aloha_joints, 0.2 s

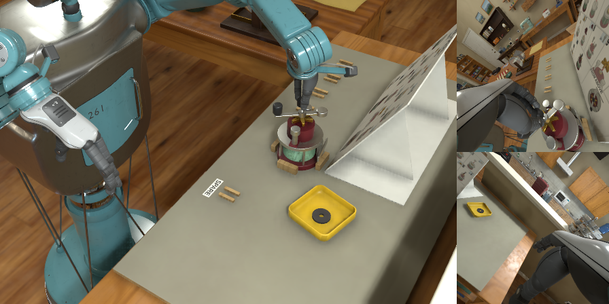R joints 141 69 -82 118 -85 99 -130, 433 -305 316, 0 0 -100, 100 0 0, 96, tips 15 -12 123, 21 106 124, 4 106 125. L joints 131 2 -136 49 126 -115 154, 567 194 182, 0 0 -100, 57 -82 0, 17, tips 15 -31 125, 24 -63 125, 6 -63 126. Torso joints 220. Base. Camera 993 -702 944, -42 60 -68, 83 55 -3
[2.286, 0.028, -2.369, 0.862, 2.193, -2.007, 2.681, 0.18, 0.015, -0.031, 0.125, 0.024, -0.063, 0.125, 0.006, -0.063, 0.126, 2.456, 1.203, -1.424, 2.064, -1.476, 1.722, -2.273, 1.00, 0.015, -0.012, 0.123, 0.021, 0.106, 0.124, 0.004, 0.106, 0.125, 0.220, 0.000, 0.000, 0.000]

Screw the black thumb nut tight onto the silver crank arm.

[2.278, 0.029, -2.368, 0.869, 2.191, -1.997, 2.690, 0.03, 0.016, -0.045, 0.120, 0.022, -0.057, 0.123, 0.006, -0.056, 0.123, 2.456, 1.203, -1.423, 2.065, -1.476, 1.722, -2.272, 1.00, 0.015, -0.012, 0.123, 0.021, 0.106, 0.124, 0.004, 0.106, 0.125, 0.220, 0.000, 0.000, 0.000]
